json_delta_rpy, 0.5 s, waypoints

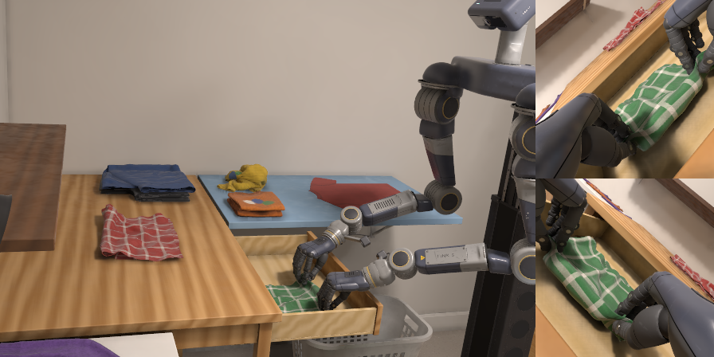R 446 -168 749, 33 14 -93, 86 35 36, 0, tips 16 37 124, 22 52 126, 3 51 126, -13 49 122, -29 51 110. L 443 -6 749, 34 -12 -93, -88 32 -36, 0, tips 15 -37 126, 21 -52 126, 2 -51 126, -12 -48 122, -29 -51 110. Base. Camera 1049 1325 1493, -28 -92 -27, -96 27 9

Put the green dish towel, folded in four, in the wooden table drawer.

{"right": {"position": {"x": -2.3, "y": 0.3, "z": 2.7}, "rotation": {"roll": -1.3, "pitch": 3.1, "yaw": -0.1}, "grip": 0.58, "thumb": {"thumb_x": -1.7, "thumb_y": -25.0, "thumb_z": 0.3}, "index": {"index_x": -1.3, "index_y": 30.0, "index_z": -0.8}, "middle": {"middle_x": 1.5, "middle_y": 30.2, "middle_z": -0.1}, "ring": {"ring_x": 0.1, "ring_y": 33.3, "ring_z": -0.9}, "little": {"little_x": 0.8, "little_y": 33.9, "little_z": -1.2}}, "left": {"position": {"x": -1.6, "y": 0.1, "z": 2.9}, "rotation": {"roll": 1.1, "pitch": 3.5, "yaw": 0.1}, "grip": 0.57, "thumb": {"thumb_x": 0.2, "thumb_y": 25.9, "thumb_z": -0.9}, "index": {"index_x": 0.2, "index_y": -30.0, "index_z": -0.8}, "middle": {"middle_x": 2.2, "middle_y": -31.3, "middle_z": -1.0}, "ring": {"ring_x": 0.1, "ring_y": -35.0, "ring_z": 0.3}, "little": {"little_x": 1.1, "little_y": -33.9, "little_z": -0.2}}, "base": {"forward": 1.0, "left": 0.1, "turn_left": 0.0}}
